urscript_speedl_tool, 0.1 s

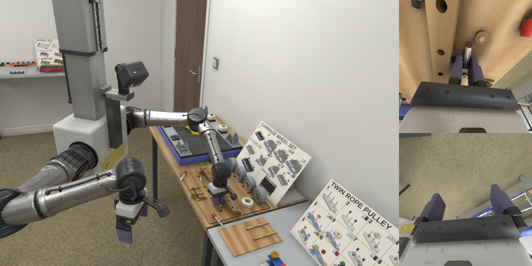R -148 617 590, 0 100 0, -23 0 -97, 94. L 151 916 1057, 0 100 0, -89 0 -46, 15. Base. Camera 932, 3 46 89, 100 -7 0

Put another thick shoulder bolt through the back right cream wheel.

speedl(in_tool([0.000, 0.000, 0.000, 0.00, 0.00, 0.00]), a=5) # right
rq_move(0) # right
speedl(in_tool([0.003, 0.007, -0.075, 0.00, 0.00, 0.00]), a=5) # left
rq_move(255) # left
set_base([0.000, 0.000, 0.00])
